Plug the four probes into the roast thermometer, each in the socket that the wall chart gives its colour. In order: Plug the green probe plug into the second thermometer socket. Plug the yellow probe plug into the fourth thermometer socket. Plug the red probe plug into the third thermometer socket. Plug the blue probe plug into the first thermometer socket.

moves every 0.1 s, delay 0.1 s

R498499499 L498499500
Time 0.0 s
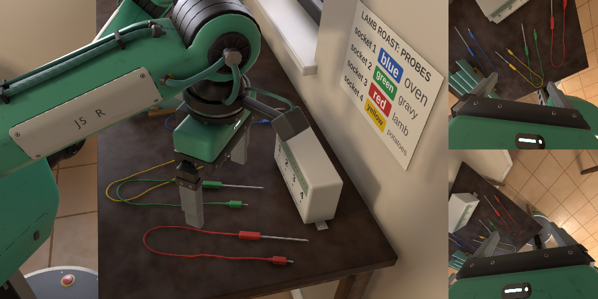C543 R500601341500600500454499411110e416577314 L489617426500600500454500411110e458604502

B500500503
L499499499 B500500511
B500500521
B500500532
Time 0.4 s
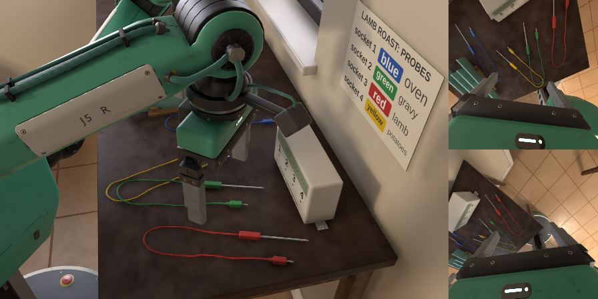C543 R501601343499600500456500410110e417577315 L488617428500600500456500410110e456604503

R498499501 B500500542
B500500552
B500500559
B500500567
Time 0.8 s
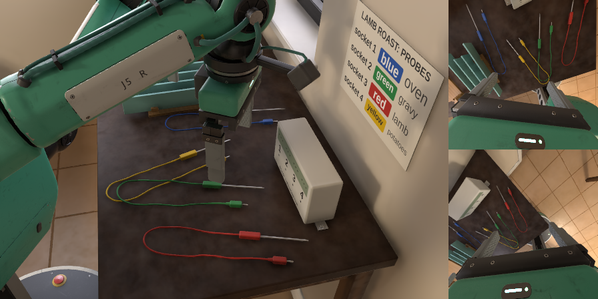C543 R505601362499600500468499405110e424577322 L481617445500600500468500405110e441604513

B500500572
B500500576
B500500580
B500500581
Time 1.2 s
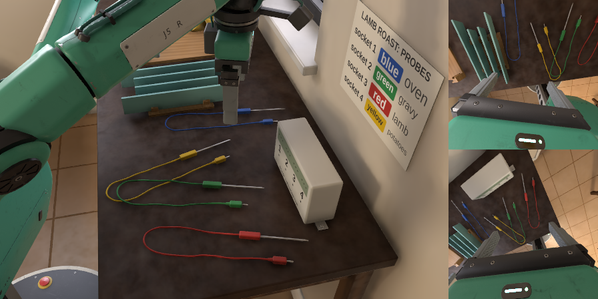C543 R506601394500600499490499401110e436577336 L465617469500600500489500401110e412604527

B500500580
B500500578
B500500577
B500500571
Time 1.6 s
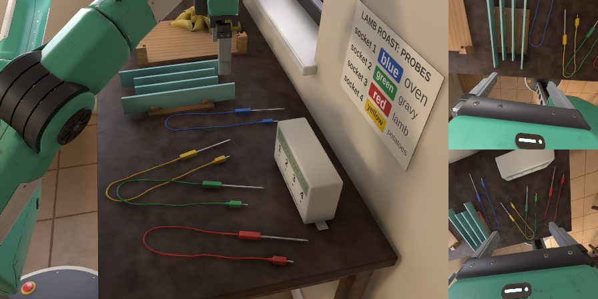C543 R498601431500600499516499401110e446577360 L438617493500600500516500401110e368604535

B500500565
B500500556
B500500549
B500500540
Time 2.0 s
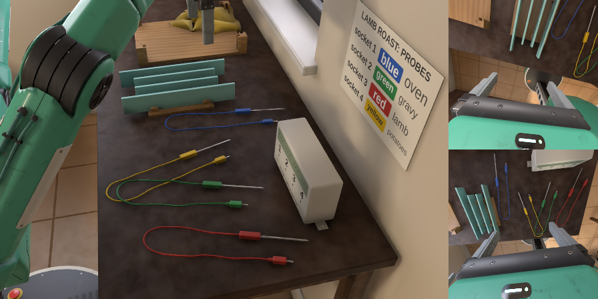C543 R487601454500600499533499406110e449577375 L418617505500600500533500405110e341604534

B500500529
B500500518
B500500507
hold
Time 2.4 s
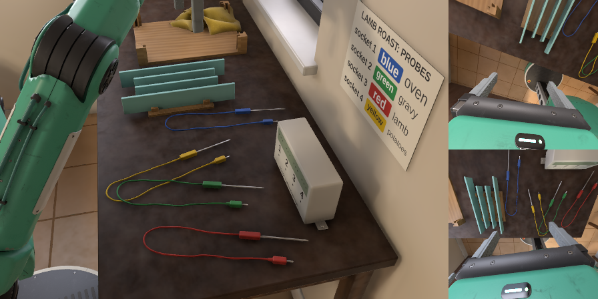C543 R483601462500600499539499408110e449577380 L410617508500600500538500408110e333604533

hold
R501503495500502498460
R502509490501503497460e507494484
R506518481501504496460e516493469
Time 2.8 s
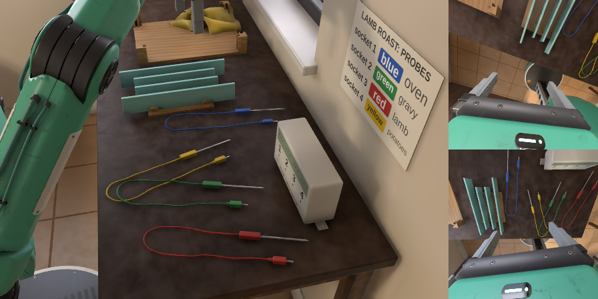C543 R483603460502600499537499407087e450576376 L410617508500600500538500408110e332604533

R509525473501505495460e525495460
R511532468501506495460e530499455
R512535466502507494476e524500455
R512535466502507493500e514498459
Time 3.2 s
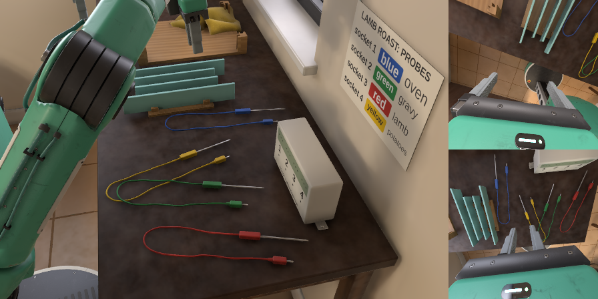C543 R487615449509600500529498404024e458574362 L411617508500600500538500408110e332604533

R511535465501507493500e508496463
R512536464501507493500e505496466
R513536464502508493500e503497468
R513536465502508493500e502498471
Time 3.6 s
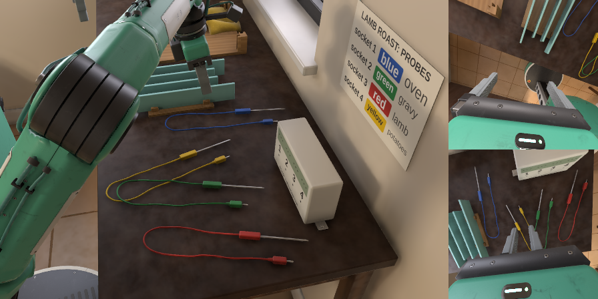C543 R493631435520598501519497402024e462572345 L410617508500600500538500408110e332604533

R512535465501508493500e509504472
R512535464501508493500e514509472
R513537464501508493500e513510474
R513537466501507493500e516515476
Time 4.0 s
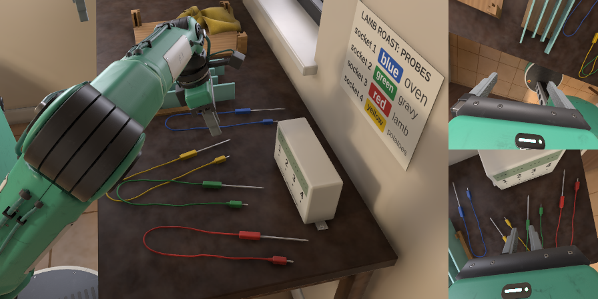C543 R498646420530595500506498400024e465573331 L411617508500600500538500408110e332604533

R512538468501506494500
R513539472501506495500e518518483
R513536477501506495500e520521487
R511531485501505495500e521523492
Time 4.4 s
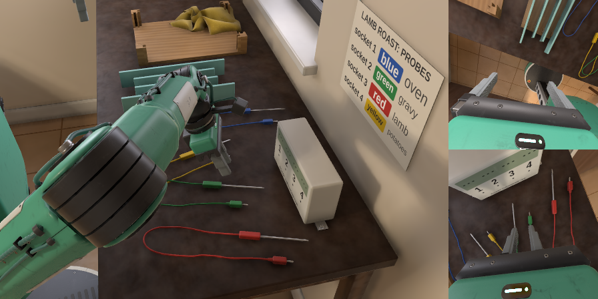C543 R504663407538592498497499400024e471579322 L410617508500600500538500408110e332604533

R508525492501503496500e519521497
R505517496500502498500e513515501
R503510497
R502504499
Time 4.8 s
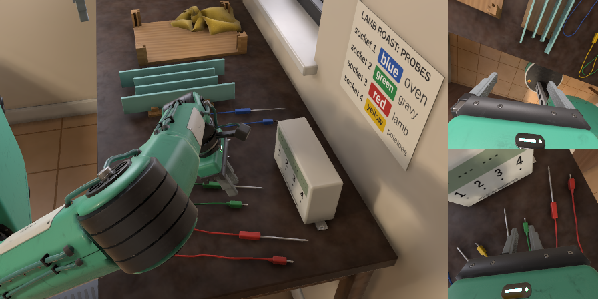C543 R507673404542591497493500400024e478588320 L411617508500600500538500408110e332604533

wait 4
R499499498
hold
R499498498
hold
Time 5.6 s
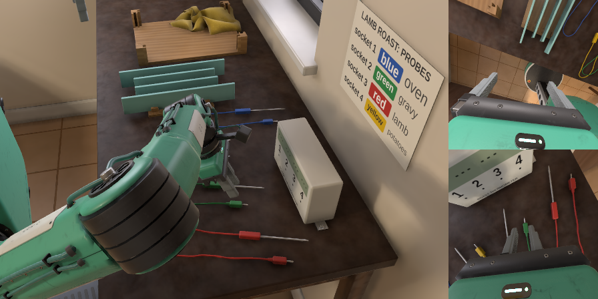C543 R507673404542591497493500400024e479588320 L411617508500600500538500408110e332604533

R499499499
hold
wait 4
R500504498
R500510496
